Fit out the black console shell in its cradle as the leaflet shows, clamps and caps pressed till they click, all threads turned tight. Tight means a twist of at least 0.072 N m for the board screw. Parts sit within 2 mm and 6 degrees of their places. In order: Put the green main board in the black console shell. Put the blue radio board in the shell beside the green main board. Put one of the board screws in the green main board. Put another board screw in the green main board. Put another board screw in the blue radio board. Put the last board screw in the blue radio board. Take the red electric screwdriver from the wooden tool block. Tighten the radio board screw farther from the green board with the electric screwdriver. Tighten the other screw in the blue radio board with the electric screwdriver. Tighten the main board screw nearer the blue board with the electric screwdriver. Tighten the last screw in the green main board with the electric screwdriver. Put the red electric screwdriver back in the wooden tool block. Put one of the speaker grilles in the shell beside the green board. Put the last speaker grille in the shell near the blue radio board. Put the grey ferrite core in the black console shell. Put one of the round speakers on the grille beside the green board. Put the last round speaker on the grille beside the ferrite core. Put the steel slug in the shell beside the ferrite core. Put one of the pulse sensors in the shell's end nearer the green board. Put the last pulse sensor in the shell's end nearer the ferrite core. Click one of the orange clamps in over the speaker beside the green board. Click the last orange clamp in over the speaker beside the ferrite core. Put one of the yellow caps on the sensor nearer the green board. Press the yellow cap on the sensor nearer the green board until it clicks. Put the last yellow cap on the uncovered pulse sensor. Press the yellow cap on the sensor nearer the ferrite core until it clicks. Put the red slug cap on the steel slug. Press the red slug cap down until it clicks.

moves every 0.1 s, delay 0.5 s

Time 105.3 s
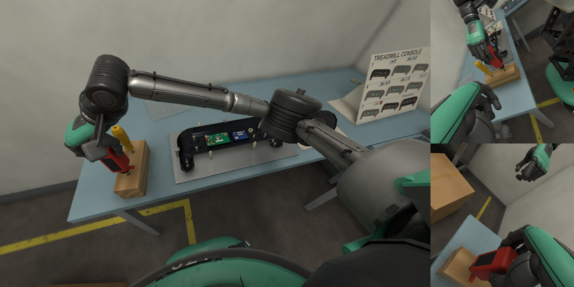C552 R439583310497598518401500485036t516521624i521572625m505572625r487569622l472568609e544557316 L373576278500600500413500451015t517475607i517432608m506457574r490459566l479461559e383517195 E485547

R500476500
R500476500
R500477500
R501478500
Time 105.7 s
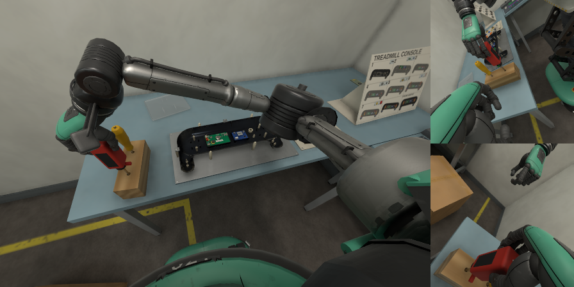C552 R438578309496598518401499485035t516521624i521572625m505572626r487569622l472568609e543555316 L373576278500600500413500451015t517475607i517432608m506457574r490459566l479461559e383517195 E485547

R501482499
R500485500
R500490500t501541483m500486495r501494498e499492501
hold
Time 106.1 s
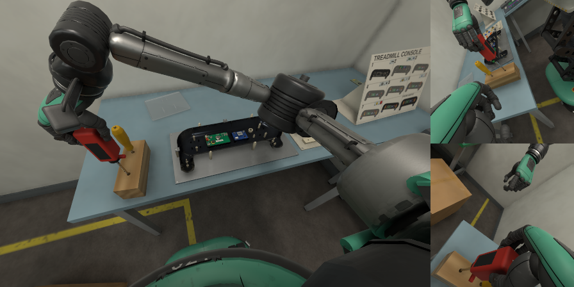C552 R438568309496598518401499485035t516521624i521572625m505572626r487569622l472568609e542550317 L373576278500600500413500451015t517475607i517432608m506457574r490459566l479461559e383517195 E485547

hold
hold
R514499508500501500500
R529499516
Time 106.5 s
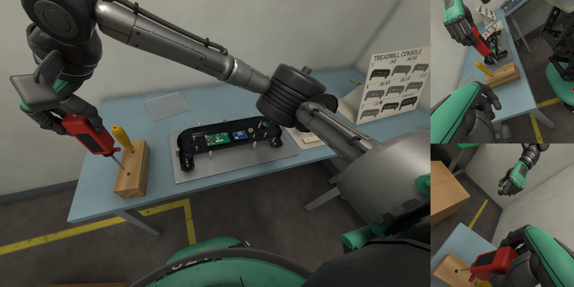C552 R438561309496598518401499484035t516521624i521572625m505572626r487569622l472568609e540547317 L373576278500600500413500451015t517475607i517432608m506457574r490459566l479461559e383517195 E485547

R539498522500502500500
R544498525499502499500
R546499526499502499500
R545499526500502499500
